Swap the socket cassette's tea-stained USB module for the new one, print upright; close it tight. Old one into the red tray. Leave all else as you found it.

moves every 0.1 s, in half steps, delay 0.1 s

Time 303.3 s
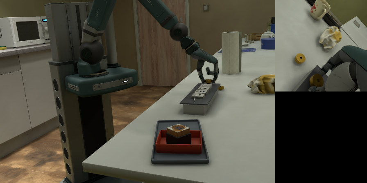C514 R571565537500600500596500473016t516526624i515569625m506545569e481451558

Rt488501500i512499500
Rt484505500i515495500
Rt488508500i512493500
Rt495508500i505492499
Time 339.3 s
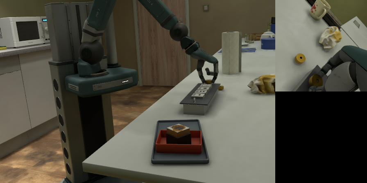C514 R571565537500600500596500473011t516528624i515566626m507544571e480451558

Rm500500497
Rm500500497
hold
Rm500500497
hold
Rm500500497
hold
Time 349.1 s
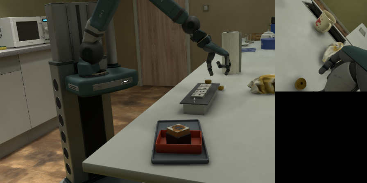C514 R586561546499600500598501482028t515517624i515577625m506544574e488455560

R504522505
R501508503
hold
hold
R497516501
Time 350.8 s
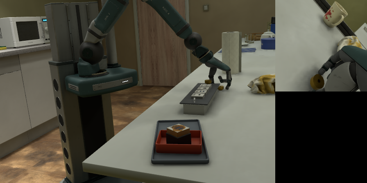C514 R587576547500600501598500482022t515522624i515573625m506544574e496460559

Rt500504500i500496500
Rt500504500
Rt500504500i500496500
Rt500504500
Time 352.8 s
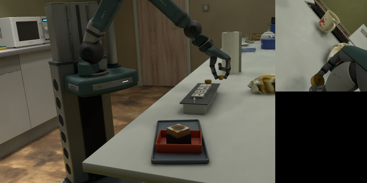C514 R587564547500600501598500482011t515530624i515567625m506544565e490456560

Rm500501498
R498498499
R496484495
R492470486500502500500
R478470460500508500500
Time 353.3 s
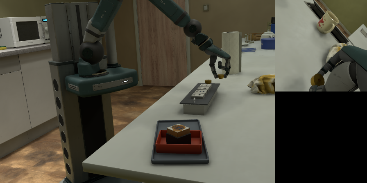C514 R586561546500600500598500482011t515530624i515567625m506545563e488455560

R462478433500514500500
R447488415500520500500
R443494407500522500500
R443498403500522500500
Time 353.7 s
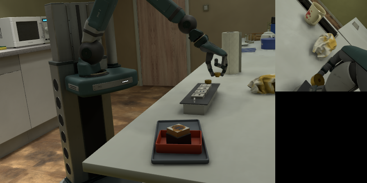C514 R577558531500600501595500470011t515530624i515567625m506545563e481452556

R442498402499524502500
R440498400499524502500
R440498400499524502500
R441498399499524502500
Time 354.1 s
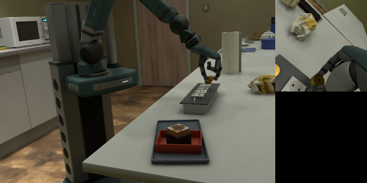C514 R565558512500600501589500454011t515530624i515567625m506545563e476450552

R441498399500524500500
R440498400500524500500
R442498402500524500500
R442496404500522500500
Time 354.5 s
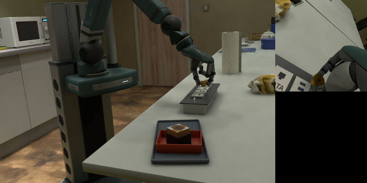C514 R553557490500600501578501438011t515530624i515567625m506545563e473450548

R447496412498520499500
R458498431497516501500
R471500453499510502500
R484500476
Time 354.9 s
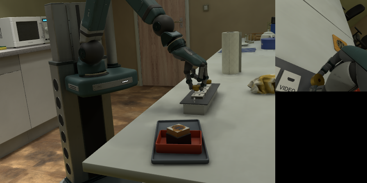C514 R546557479500600501572500431011t515530624i515567625m506545563e471451544

R492500490500502500500
hold
hold
hold
hold
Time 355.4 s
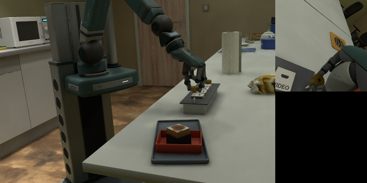C514 R545557477500600501572501430011t515530624i515567625m506545563e471451543

hold
R500504500
R500508500
R498510499
R498510499
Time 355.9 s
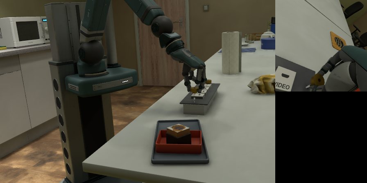C514 R545558477500600501572501430011t515530624i515567625m506545563e472451543

R498510499
R498510499
R498510499
R500508500
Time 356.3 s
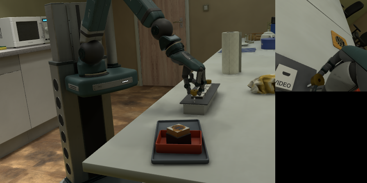C514 R544560477500600500572501430011t515530624i515567625m506545563e472452542

R500510500
R500510500
R500510500
R500508500
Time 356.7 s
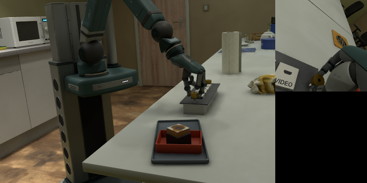C514 R545562477500600500572501430011t515530624i515567625m506545563e473452541

R500508500
R498510499
R498510499
R500508500
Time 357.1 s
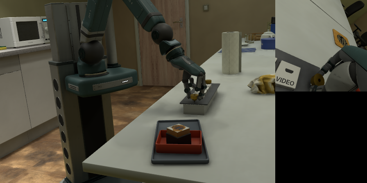C514 R544564477500600500572500430011t515530624i515567625m506545563e474453540

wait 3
Rt500504499i500497499m500500501
Rt500496500i500504500m500500502
Rt498495500i502505500m500500503
Rt493497500i507503500m500500503
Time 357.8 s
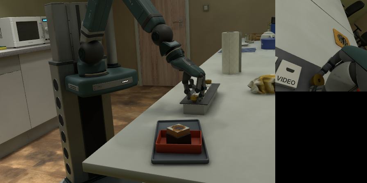C514 R545565477500600500572500430014t515527625i515568625m506545564e474453540

Rt487502500i513498500
Rt485507500i515493500m500500502
Rt489509500i510492500
Rt497509500i503492500m500500502
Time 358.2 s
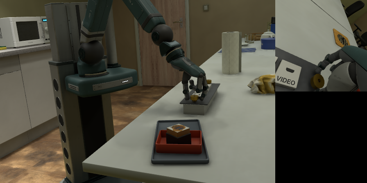C514 R545565477500600500572500430012t501529625i530567625m506545567e474453540

Rt504510499i496491498
Rt508511499i494490498
Rt508506500i495493498
Rt509505500i496494499
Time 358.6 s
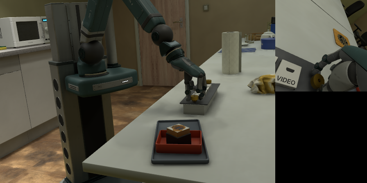C514 R545565477500600500572500430001t500536625i529560625m506545568e474453540

Rt509504499i495495498m500500501
R498500499500500500500t510505499i494495498
Rt511505498i493495497
Rt512506498i493494497
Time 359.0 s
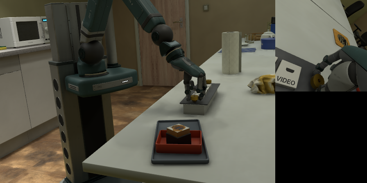C514 R545565477500600500571500430006t504533625i525563626m506545569e474453540

Rt512507497i493493497
Rt510508498i494492498
Rt508509497
Rt504499500i498501500
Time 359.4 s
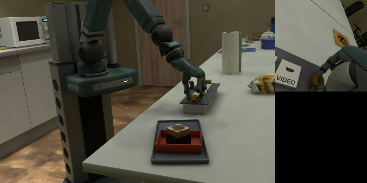C514 R544565477500600500571500430011t514529625i516566625m506545569e474453540

Rt503496500i499504500
Rt501496500i499505500
Rt496497500i504503500
R500500500t488501500i511499500
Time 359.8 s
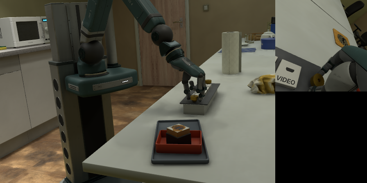C514 R544565477500600500571500430017t517526625i515571626m506545569e474453540

Rt483505500i515495500
Rt485508500i514492500
Rt493509499i507492499
Rt502510499i500491498
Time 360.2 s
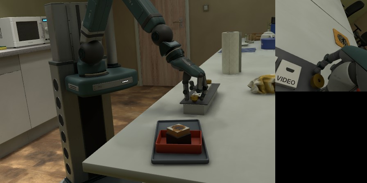C514 R544565477500600500571500430010t499530625i531565626m506545569e474453540

Rt507511499i494490498
Rt508506500
Rt508505500
Rt508505500i495494498
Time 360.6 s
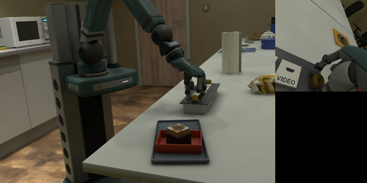C514 R544565477500600500571500430002t501535625i529561625m506545569e474453540

Rt509505499i494495498
Rt510505498i493495497
Rt512505498i493495497
Rt512506497i493494497
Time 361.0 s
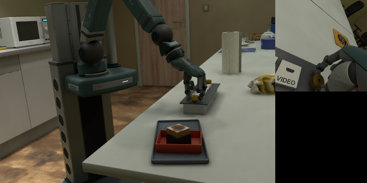C514 R545565477500600500572500430007t505532625i524564626m506545569e474453540

Rt511508498i493493498
Rt509509497
Rt505500500i497500500
Rt503497500i499503500
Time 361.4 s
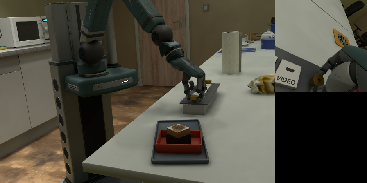C514 R544565477500600500572500430011t515529625i515567625m506545569e474453540

Rt502496500i499505500
Rt499497500i502504500
Rt491499500i508501500
Rt485503500i514496500
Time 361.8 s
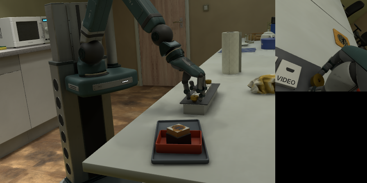C514 R544565477500600500572500430017t516526625i516571625m506545569e474453540

Rt483507500i515492500
Rt489509500i510492500
Rt498510499i502491499
Rt506511499i496490498
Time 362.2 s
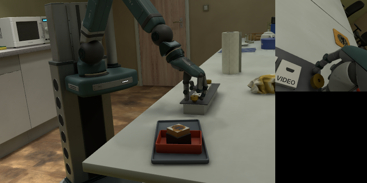C514 R544565477500600500571500430008t498531625i532564626m506545569e474453540

Rt508510499i494490498
Rt508505500i495494498
Rt509504500
Rt510504500i495495498
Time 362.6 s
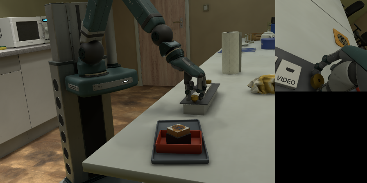C514 R544565477500600500571500430002t501535625i529561625m506545569e474453540

Rt510505499i493495498
Rt511505498i492495498
Rt512506497i493494497
Rt512507497i494493497
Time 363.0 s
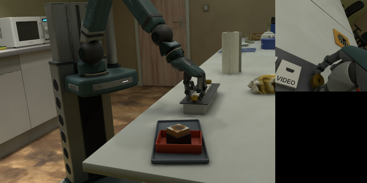C514 R545565477500600500572500430009t507531625i522565626m506545569e474453540

Rt510509497i495492497
Rt508510498i497491498
Rt504499500i498502500
Rt503496500i499505500
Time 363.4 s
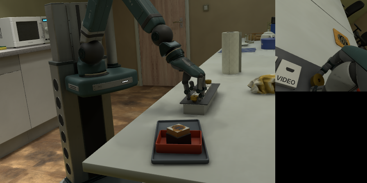C514 R544565477500600500571500430012t515529625i515567625m506545569e474453540

Rt501496500
Rt495497500i505503500
Rt487501500i512498500
Rt483506500i516494500
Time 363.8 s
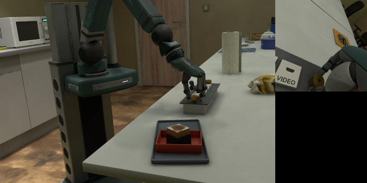C514 R544565477500600500572500430018t514525625i517571625m506545569e474453540

Rt486509500i512492500
Rt494509499i505492499
Rt503511499i498490499
Rt508511499i495490498
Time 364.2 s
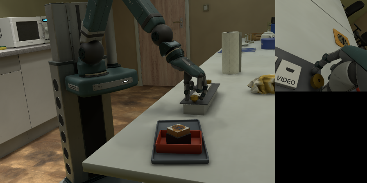C514 R544565477500600500571500430005t499534625i531563625m506545569e474453540

Rt509506500i495493499
Ri495494498
Rt509504500i495495498
Rt509504499i494495498
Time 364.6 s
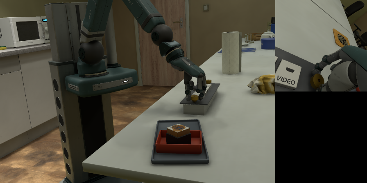C514 R544565477500600500571500430003t502535625i528561626m506545569e474453540

Rt510505498i493495497
Rt511506498i492494498
Rt512507497i493493497
Rt511508498i494492498
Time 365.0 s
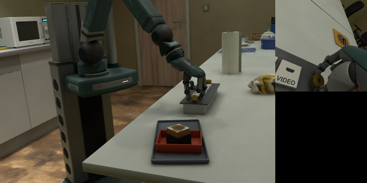C514 R545565477500600500572500430009t508531625i521565626m506545569e474453540

Rt509509497
Rt505500500i498501500
Rt503497500i499504500
Rt502496500i499505500
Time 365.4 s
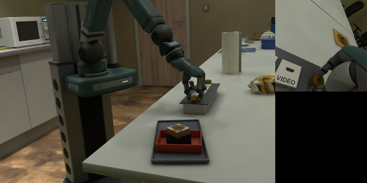C514 R544565477500600500572500430013t515528625i515567626m506545569e474453540

Rt497497500i502503500
Rt490500500i509500500
Rt484504500i515495500
Rt484508499i515492499
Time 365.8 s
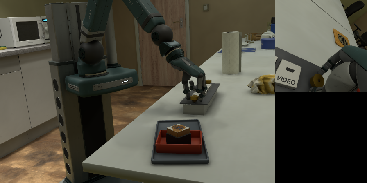C514 R544565477500600500572500430017t511526625i520570626m506545569e474453540

Rt491509499i509492499
Rt500510500i501491499
Rt506510500i495490499
Rt508509499i494491498
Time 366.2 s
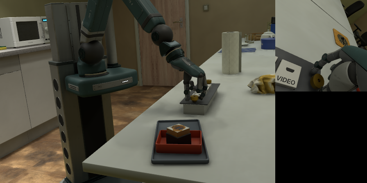C514 R544565477500600500571500430002t500535625i531560625m506545569e474453540

Rt508506499i495494498
Rt509505500i495495498
Rt509504499i494495498
Rt510504499i493495498
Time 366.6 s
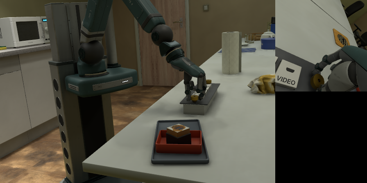C514 R545565477500600500571500430004t502535625i528562626m506545569e474453540

Rt511505498i493495497
Rt512506497i493494497
Rt511508497i494493497
Rt510509497i495492498
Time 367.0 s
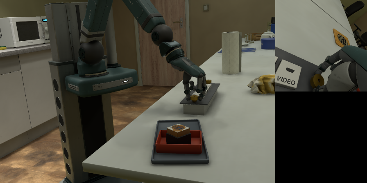C514 R544565477500600500572500430011t511530625i518566625m506545569e474453540

hold
Rt503498500i498502500
Rt502495500i499505500
Rt500496500i501504500
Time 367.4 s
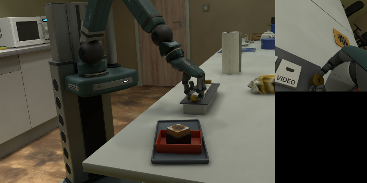C514 R544565477500600500572500430013t516528625i515568625m506545569e474453540

Rt493498500i506502500
Rt486503500i513497500
Rt483507500i516493500
Rt488509500i512492500
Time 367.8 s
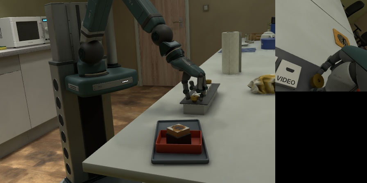C514 R544565477500600500571500430016t507526625i524569625m506545569e474453540

Rt496509499i504492499
Rt504510499i496491498
Rt508510499i494490498
Rt508506500i495493499
